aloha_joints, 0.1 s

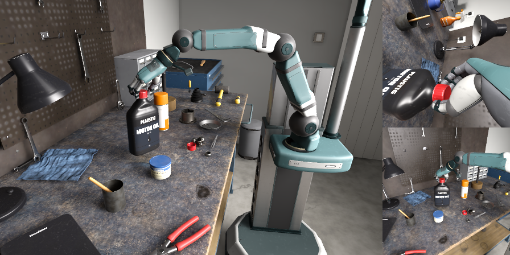R joints 75 20 72 40 -48, 221 -638 1133, -34 -43 -83, 78 -62 0, 35, tips 17 22 124, 22 71 126, 4 72 125. Torso joints 497. Camera 1080 -352 1400, -90 -11 -42, -12 99 0
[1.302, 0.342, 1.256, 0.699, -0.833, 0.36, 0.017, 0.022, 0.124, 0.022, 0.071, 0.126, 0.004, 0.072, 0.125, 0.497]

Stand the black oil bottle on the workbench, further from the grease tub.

[1.347, 0.251, 1.371, 0.675, -0.835, 0.21, 0.017, 0.047, 0.117, 0.020, 0.053, 0.121, 0.004, 0.063, 0.122, 0.497]
